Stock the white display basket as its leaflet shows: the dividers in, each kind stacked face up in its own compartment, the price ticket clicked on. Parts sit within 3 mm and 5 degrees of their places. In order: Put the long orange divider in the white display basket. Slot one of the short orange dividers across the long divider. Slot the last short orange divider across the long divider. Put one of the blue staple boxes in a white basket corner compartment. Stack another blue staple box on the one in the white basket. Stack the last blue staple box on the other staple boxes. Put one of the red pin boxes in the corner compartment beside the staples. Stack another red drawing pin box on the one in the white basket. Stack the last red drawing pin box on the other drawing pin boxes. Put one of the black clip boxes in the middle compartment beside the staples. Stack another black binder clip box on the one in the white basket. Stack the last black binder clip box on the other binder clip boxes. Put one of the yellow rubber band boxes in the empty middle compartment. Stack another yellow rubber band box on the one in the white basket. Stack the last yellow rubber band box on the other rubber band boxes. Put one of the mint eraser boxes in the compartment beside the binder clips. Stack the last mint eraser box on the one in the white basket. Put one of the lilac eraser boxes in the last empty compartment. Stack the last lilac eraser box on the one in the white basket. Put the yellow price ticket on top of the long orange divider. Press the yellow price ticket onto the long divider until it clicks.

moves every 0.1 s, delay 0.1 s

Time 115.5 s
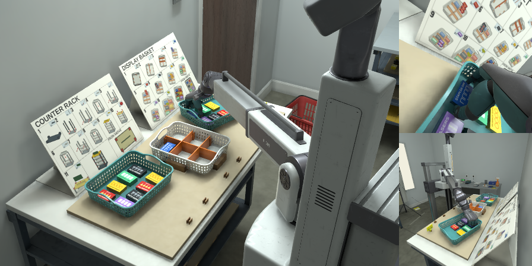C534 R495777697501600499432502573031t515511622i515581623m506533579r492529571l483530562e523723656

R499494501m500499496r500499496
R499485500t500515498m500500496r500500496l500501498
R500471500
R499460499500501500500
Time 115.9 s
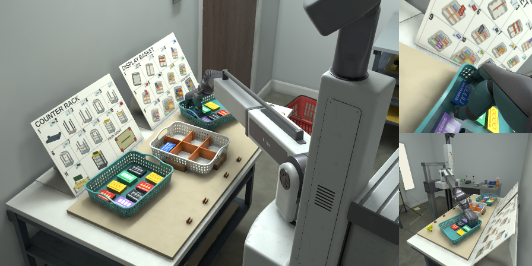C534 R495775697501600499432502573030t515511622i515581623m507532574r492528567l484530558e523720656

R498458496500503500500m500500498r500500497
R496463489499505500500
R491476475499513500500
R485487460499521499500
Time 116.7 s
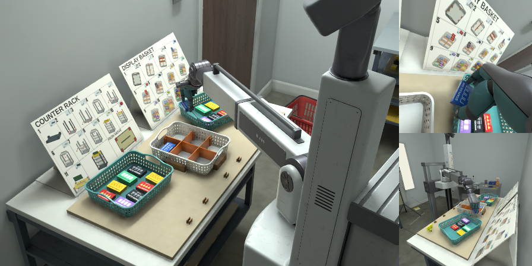C534 R488754675501600497466504594030t515511622i515581623m507532570r492529564l483531556e511702629

R481502447498528499500
R481501447498528499500
R482502448498527499500
R482502450498527499500
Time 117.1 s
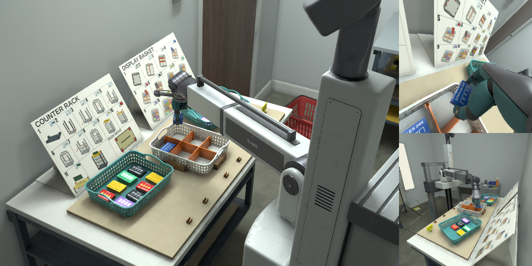C534 R480755652499600494507506600030t515511622i515581623m507532570r492529564l483531556e496702607

R484503456498524499500
R487504464498519500500
R491504475498513500500
R495503485498508499500
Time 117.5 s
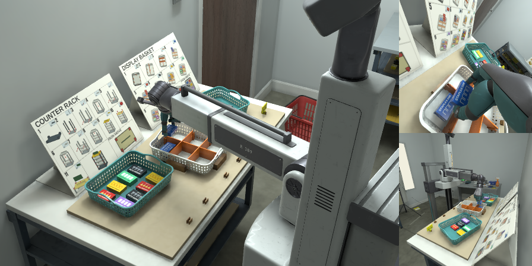C534 R473756633496600494541508591030t515511622i515581623m507532570r492529564l483531556e484703591

R497502494
R499501499499501500500
hold
hold
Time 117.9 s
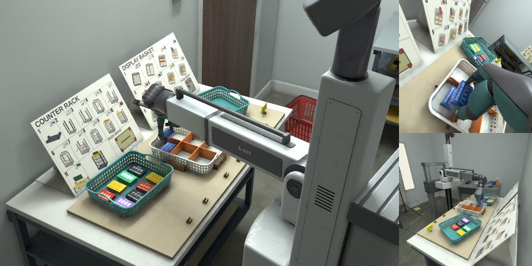C534 R471756629496600493547508588030t515511622i515581623m507532570r492529564l483531556e481703589

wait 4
R500501501
hold
R500500501
hold
R500501501
R500506501
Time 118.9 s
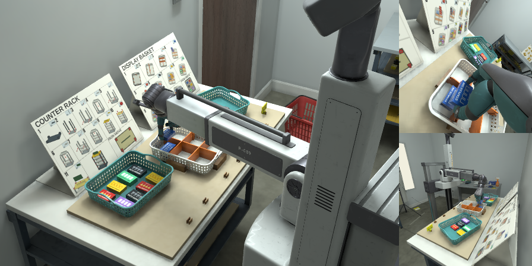C534 R471757629496600492548509588030t515511622i515581623m507532570r492529564l483531556e481703589

R500513502
R500521502
R500525502
R500522501
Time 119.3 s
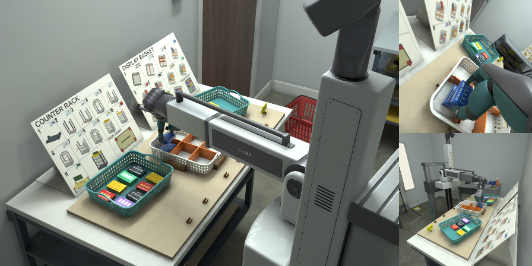C534 R471761629496600492547509588030t515511622i515581623m507532570r492529564l483531556e481708589

R500514501
R500507500
hold
hold
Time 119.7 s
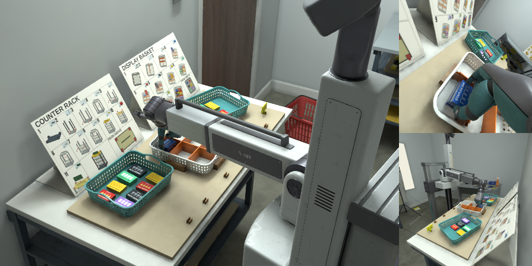C534 R471769629496600492548509588030t515511622i515581623m507532570r492529564l483531556e480714590

hold
Rt500508499i501491500r500500499
R500501501t499500500i500499500r500500501
Rt500499500i500501500r499500500
R500501501t500499500r500500499
Rt500499500i500501500r500500499
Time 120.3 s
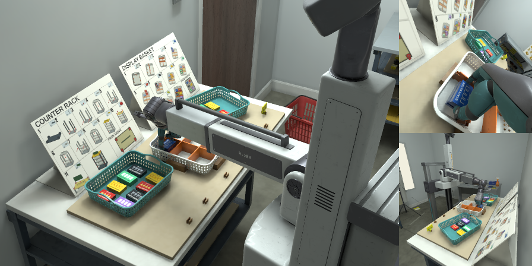C534 R471769629496600492547509588032t514510623i515582623m507532570r492529565l483531557e480714590

R500501501t500499500
Rt500498500i500502500
R500501500i500503500
hold
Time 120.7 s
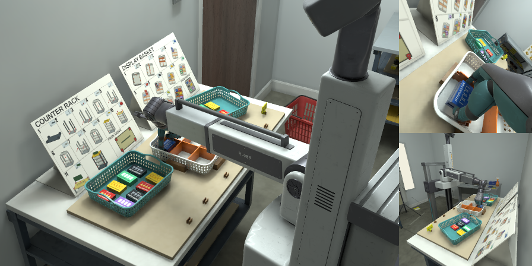C534 R471770629496600492547509588034t514508623i515583623m507532570r492528565l483531557e480714590

Rt500501500
R500500501t500501500i500503500
R500499501
hold
R500499501
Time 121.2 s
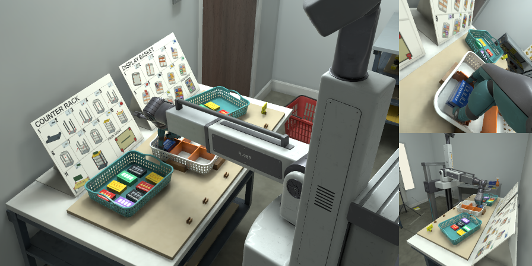C534 R471770629496600492547509588035t515508623i515584623m507532570r492528565l483531557e480714589

hold
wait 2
R500494500
R500487500
R500477500i499503500
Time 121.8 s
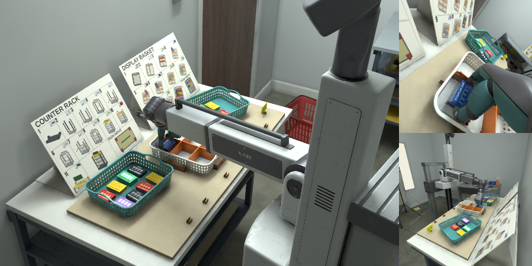C534 R471768629496600492548509588035t515508623i515584623m507532570r492528565l483531557e480713589

R499470499
R496470492501501500500i500499500m500501507r499501504l500500502
R493476483t500501499m500502509r499501506l499500509
R488486471i501499500m499503510l500500506
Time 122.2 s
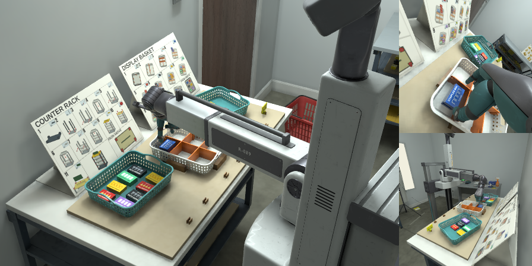C534 R470757628496600493548508587036t515508623i514587622m507532572r492529565l483531557e480703587

R483494461501500499500m499503509r500502508l500501508
R481499455501501499500m499502507r500502507l500501505
R481501454501501499500m500501505r500501504l499502504
R481502454501501499500r500501502l500501504
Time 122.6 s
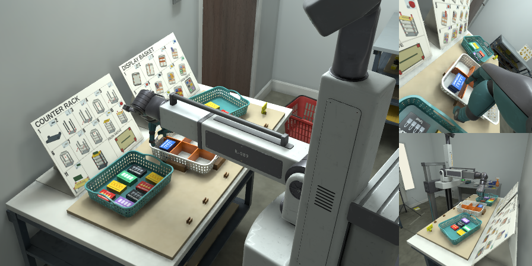C534 R464753612496600495549506587036t515509622i515586622m506535584r492531575l482532566e475700573

R481502455500501499500
R482503456500501499500m500501501l500500503
R483505458500501499500
R485506464
